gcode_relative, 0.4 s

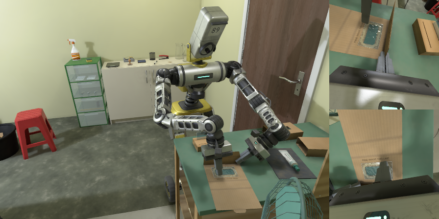R 603 -144 28, 22 8 -97, -12 -99 -11, 0. L 556 -24 19, -17 -72 -67, -97 23 -1, 1. Base. Camera 1185 -507 638, -87 22 -44, 26 96 -4

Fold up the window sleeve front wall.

T1 G91 G1 X-0.9 Y0.9 Z7.0 A1.5 B-7.6 C13.0 S0.3
T2 G91 G1 X0.0 Y0.0 Z0.0 A0.0 B0.0 C0.0 S0.0
